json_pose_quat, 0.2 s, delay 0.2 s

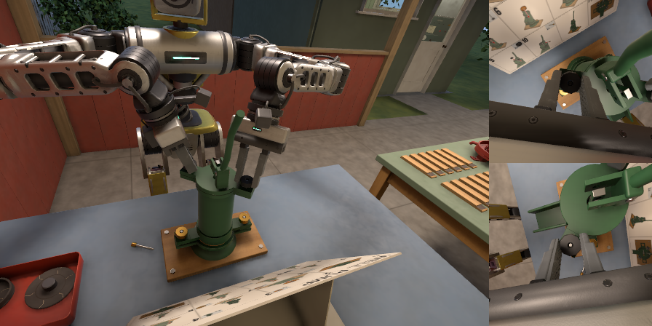R 419 -58 253, 0 38 -93, 100 0 0, 27. L 504 44 253, 27 -26 -93, -69 -72 0, 27. Base. Camera 846 -137 570, -73 36 -58, 37 92 11
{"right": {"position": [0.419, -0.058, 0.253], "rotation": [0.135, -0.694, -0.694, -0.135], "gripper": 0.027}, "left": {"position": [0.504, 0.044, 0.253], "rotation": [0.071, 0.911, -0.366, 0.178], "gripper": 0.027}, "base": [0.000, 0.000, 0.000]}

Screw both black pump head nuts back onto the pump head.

{"right": {"position": [0.418, -0.058, 0.252], "rotation": [0.068, -0.917, -0.351, -0.179], "gripper": 0.000}, "left": {"position": [0.505, 0.045, 0.253], "rotation": [0.137, 0.684, -0.704, 0.134], "gripper": 0.000}}
